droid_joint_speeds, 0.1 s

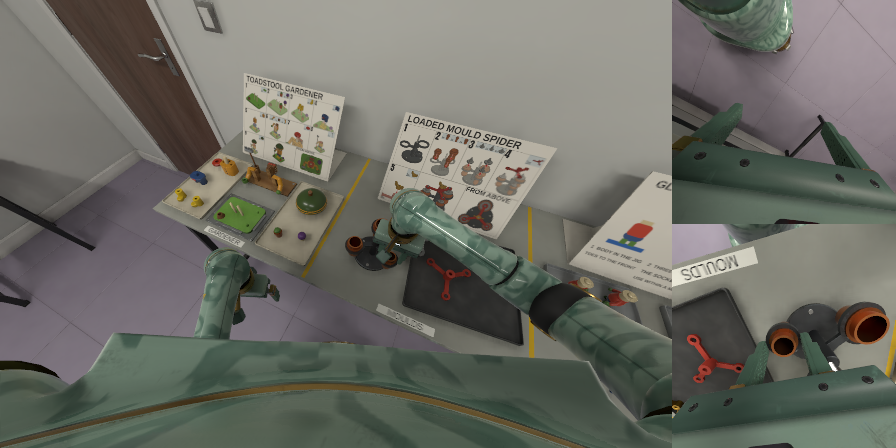R joints 35 27 -55 102 84 -122 118, 386 -134 88, -2 1 -100, 37 93 0, 46. L joints -12 -3 2 112 39 -119 37, 278 244 4, 0 0 -100, 0 100 0, 110. Torso joints 435. Base. Camera 107 4 660, 55 3 -83, 5 -100 0

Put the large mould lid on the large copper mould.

[0.00, 0.00, 0.00, 0.00, 0.00, 0.00, 0.00, 0.59, 0.00, 0.00, 0.00, 0.00, 0.00, 0.00, 0.00, 0.00, 0.000, 0.000, 0.000, 0.00]
